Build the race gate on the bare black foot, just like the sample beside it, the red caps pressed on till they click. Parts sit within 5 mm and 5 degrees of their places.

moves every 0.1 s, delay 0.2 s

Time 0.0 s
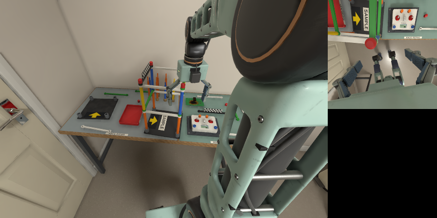C542 R525592365499600500599501517138e527502280 E491543

hold
R500498500
R500493500e500493500
R500485500e500484500
R500479500e500479500
R500475500e500479499
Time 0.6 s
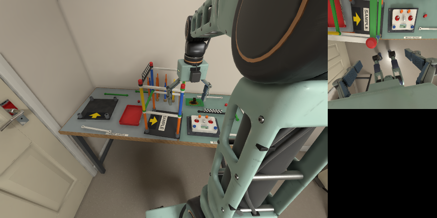C542 R525592365499600500599501517138e527502280 E491543

R500476500e500480499
R500478500e500480500
R500480500e500480500
R500481500e500480500
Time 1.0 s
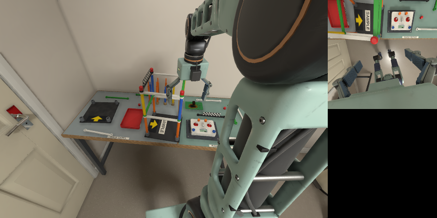C542 R525590365499600500599501517138e527502279 E491543

R500480500e500480500
R500481500e500480500
R500480500e500480500
R500481500e500480501
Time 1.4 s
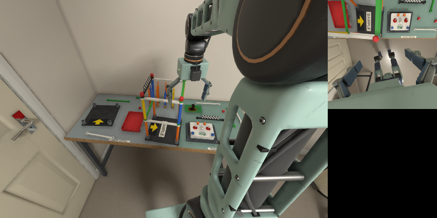C542 R525590365499600500599501517138e527502279 E491543

R500482500e500480501
R500486500e500480502
R500493500e500487501
hold
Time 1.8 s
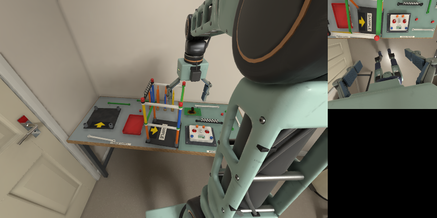C542 R525592365499600500599501517138e527502280 E491543

hold
hold
hold
hold
B502501499
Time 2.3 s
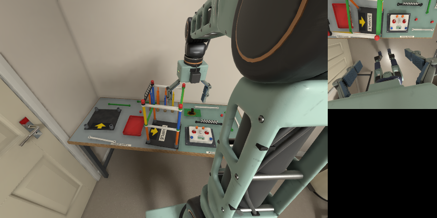C542 R525592365499600500599501517138e527502280 E491543

B506505497
B512510495
B517515492
B523519490
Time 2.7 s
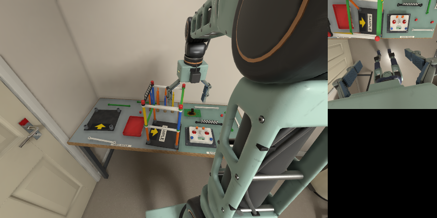C542 R525592365499600500599501517138e527502280 E491543

B528522487
B532525485
B536529484
B539532483
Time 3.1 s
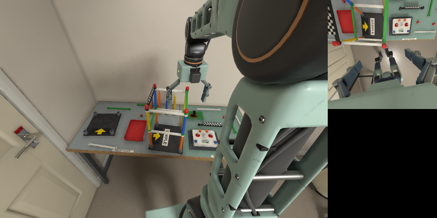C542 R525592365499600500599501517138e527502280 E491543

B541534481
B544535480
B545536479
B546536479
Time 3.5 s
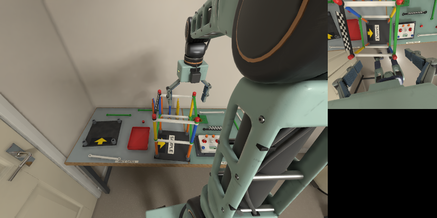C542 R525592365499600500599501517138e527502280 E491543

B545536479
B545536480
B543534481
B541532482
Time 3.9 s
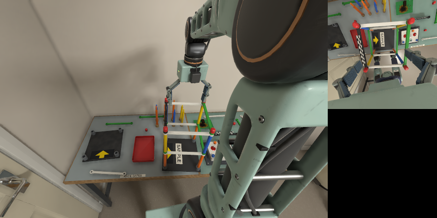C542 R525592365499600500599501517138e527502280 E491543

B538531483
B534528484
B530524486
B526521488
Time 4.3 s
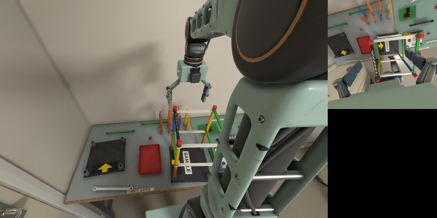C542 R525592365499600500599501517138e528502280 E491543

B520517490
B515513493
B510508496
hold
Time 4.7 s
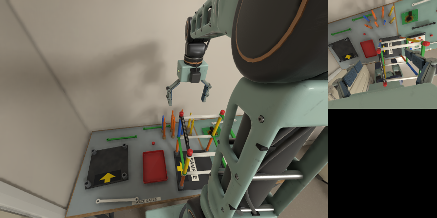C542 R525592365499600500599501517138e528502280 E491543

hold
hold
hold
hold
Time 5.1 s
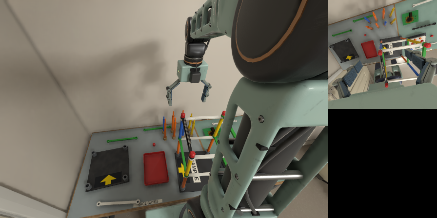C542 R525592365499600500599501517138e527502280 E491543

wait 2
E503505
E515524
E529547
E537560
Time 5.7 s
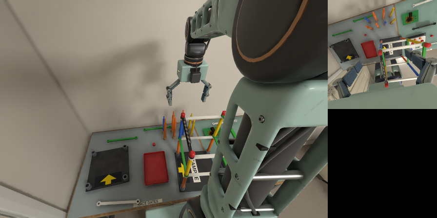C543 R526592365499600500599501516138e528502280 E491543

E531551
hold
hold
hold
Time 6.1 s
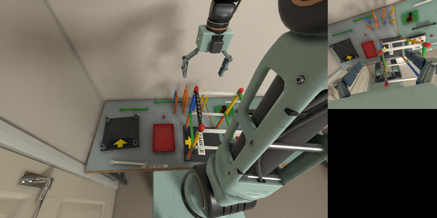C556 R543589363499600500600501503138e534498278 E499556

hold
hold
hold
R500501501500500500460
R502506508500500500460
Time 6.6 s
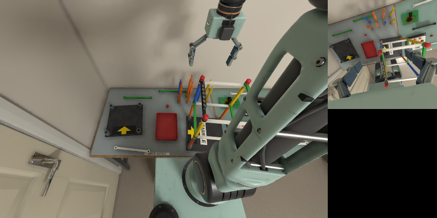C557 R545588363499600500600501501138e535498278 E500557

R503513518500500500460
R505522529500500500460
R507527536500500500460
R509530539500501500460
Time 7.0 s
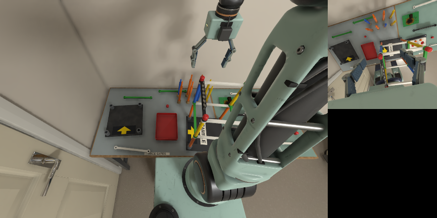C557 R547594370499600500600501501101e534500287 E500557

R509531539501501500460
R510531539501500500466
R512532538
R514533537
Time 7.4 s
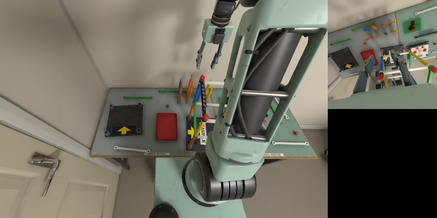C557 R551607387499600499600501500043e534508307 E500557

R515534536
R515536533
R514537529
R511535522
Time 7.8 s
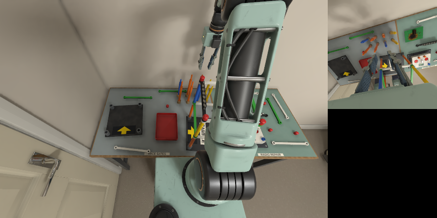C557 R557622403499600499600501500038e537520324 E500557

R508530516
R504523509
R501516504
R500509501
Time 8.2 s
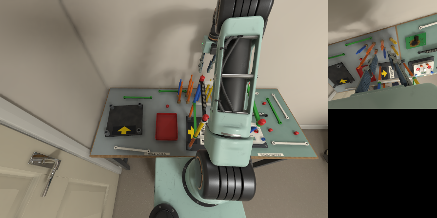C557 R560636410499600499600501500038e539530333 E500557

R500505500
hold
hold
hold
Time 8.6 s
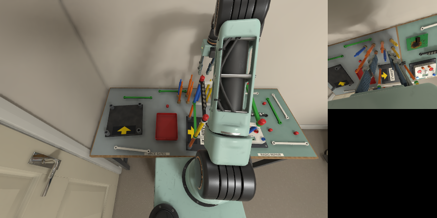C557 R560638410499600500600501500038e540531334 E500557

R500505500
R501512501
R501521502
R501528503
R500533502
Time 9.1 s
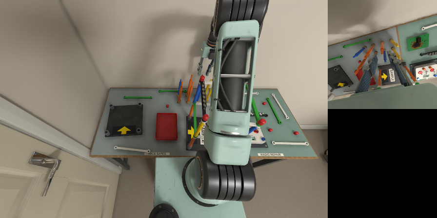C557 R561643411499600500600501500038e540533336 E500557

R500534501
R499527500
R500518500
R500509500
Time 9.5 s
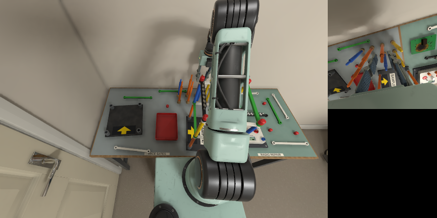C557 R561657411499600500600501500038e541540340 E500557

R500505500
hold
hold
hold
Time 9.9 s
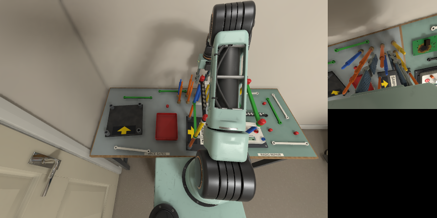C557 R561660411499600500600501500038e541541341 E500557

R500500500500500499470
hold
hold
hold
hold
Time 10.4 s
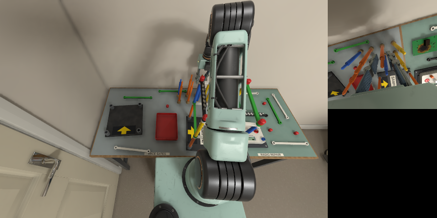C557 R561660411500600500600500500020e541541341 E500557

hold
hold
hold
R500489500
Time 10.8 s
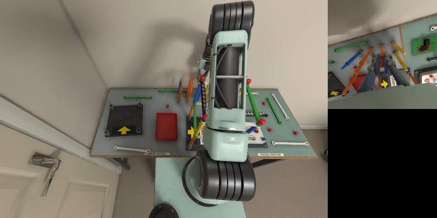C557 R561660411500600500600500500014e541541341 E500557

R500479500
R500475500
R500475499
R499465498
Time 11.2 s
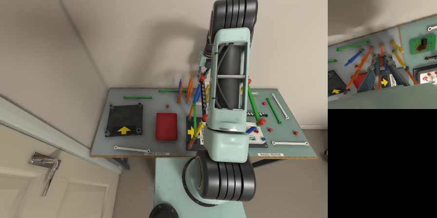C557 R561653411500600500600500500014e540538339 E500557

R497455496
R494449494
R492449493
R489449492
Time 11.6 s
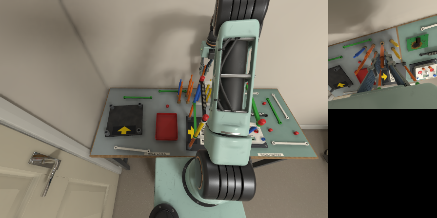C557 R559634410500600500600500500014e539529332 E500557

R485450492
R479452492
R474456492
R465464494
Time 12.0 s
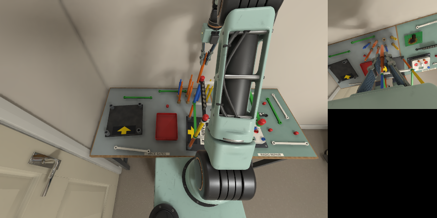C557 R553613406500600500600500500014e535519323 E500557

R457473497
R451484500e480497494
R449494500e479500497
R448504500500501501500e480501499
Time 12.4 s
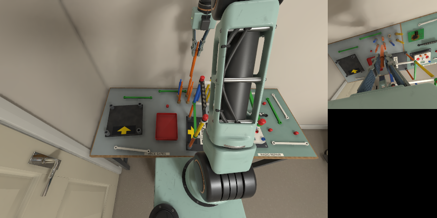C557 R535600404500600500600500500014e528515318 E500557

R448510498
R449514496
R450517494
R451520492
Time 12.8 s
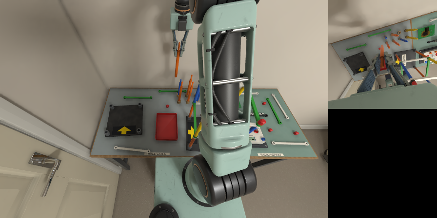C557 R512604403500600500600500499014e520516318 E500557

R452521491
R454521489
R454523486
R455525485
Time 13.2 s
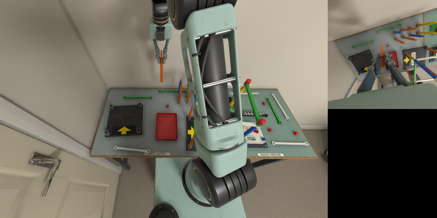C557 R492613399500600500600500499014e512518317 E500557

R456526484
R458528484
R460530484
R463534484
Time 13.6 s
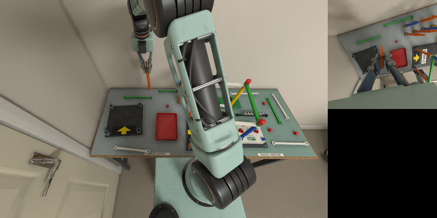C557 R472624392500600500600500499014e503521317 E500557

R467537485
R476535490
R486531494
R494524497
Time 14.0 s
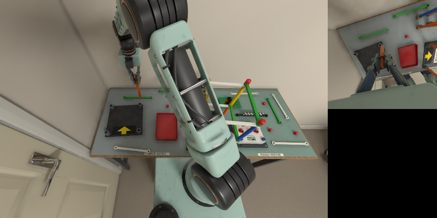C557 R459640386500600499600500499014e495527318 E500557

R498517498
R499509499
R500505500
R500503500
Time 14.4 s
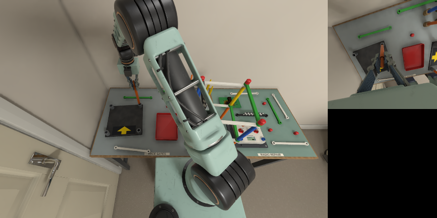C557 R457648385499600500600501499014e492531320 E500557

hold
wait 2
R501501501
R501503502
R501504502
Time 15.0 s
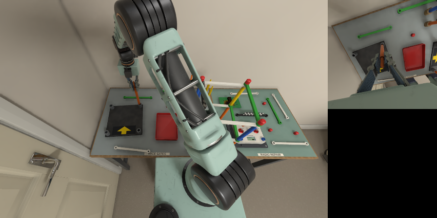C557 R457649385499600500600501499014e492531321 E500557

R501504501
R501505501
R500505500
R500505500
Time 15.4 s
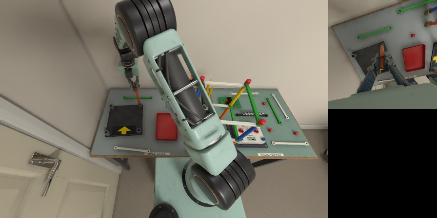C557 R457650386499600499600501499014e492532322 E500557

R500505500
R500505500
R500505500
R500505500
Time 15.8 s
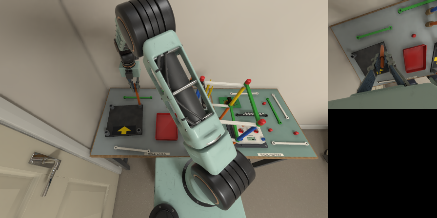C557 R457653386499600499600501499014e492533322 E500557

R500505500
R500505500
R500505500
R500505500
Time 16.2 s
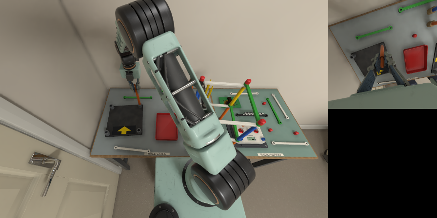C557 R457655386499600499600501499014e491534323 E500557

R500505500
R500505500
R500504500
R500503500
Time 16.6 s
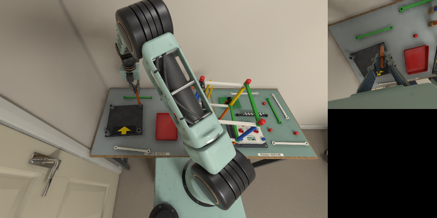C557 R457657386499600500600501499014e491536324 E500557

hold
hold
R500502500500499500523
hold
R500501500500500500500
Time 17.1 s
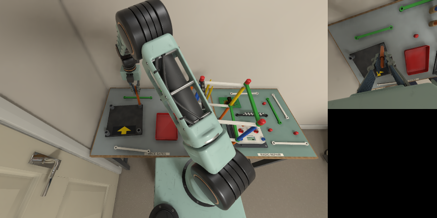C557 R457658386499600499600501499014e491536324 E500557

hold
hold
R500500500
R500495500
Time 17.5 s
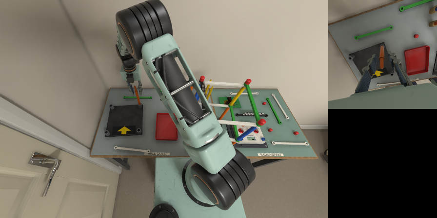C557 R457658386499600499600501500038e491536324 E500557

R500485500
R501472501
R502460502
R505453506
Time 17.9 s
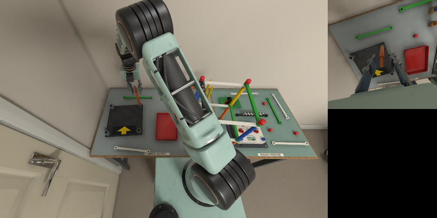C557 R457654386499600499600501500038e492533322 E500557

R512453512
R523465518
R535481523
R545494523
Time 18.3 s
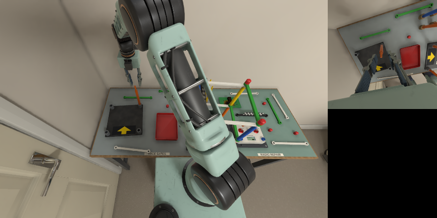C557 R461634390499600500600501500038e498526319 E500557

R549499519e517499508
R551498515
R551496512
R552495511
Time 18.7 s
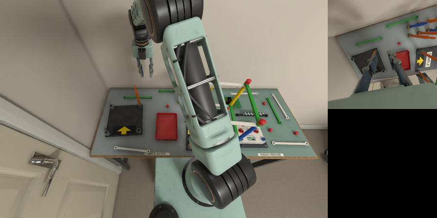C557 R480631399499600499600501500038e506525323 E500557

R551495509
R551495508
R552495508
R553496508
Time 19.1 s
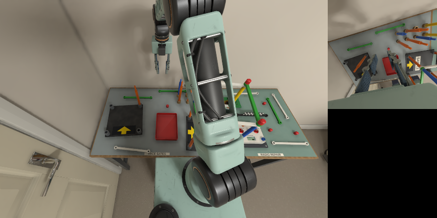C557 R503629403499600500600501500038e516523324 E500557

R553497507
R551500507
R551505509
R545512509
